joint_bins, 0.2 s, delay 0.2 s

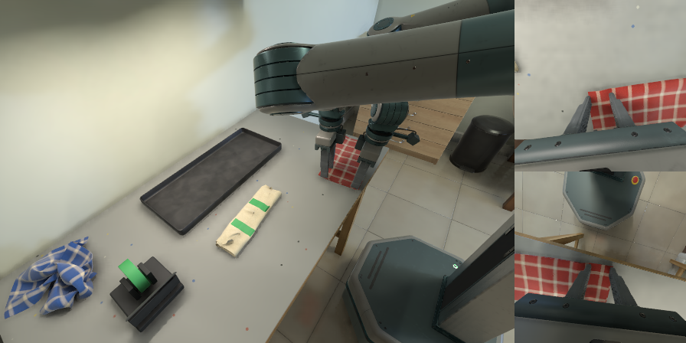R joints 71 -1 -111 111 -120 81 -69, 372 98 796, 8 0 -100, -12 99 -1, 44. L joints 82 27 -118 110 76 -64 -86, 475 112 798, -9 -1 -100, 12 -99 -1, 43. Torso joints 774. Base. Camera 252 743 1378, 48 -56 -67, -79 -62 -5

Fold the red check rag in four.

127 128 127 126 127 127 127 87 127 128 128 127 127 129 128 86 128 128 128 128
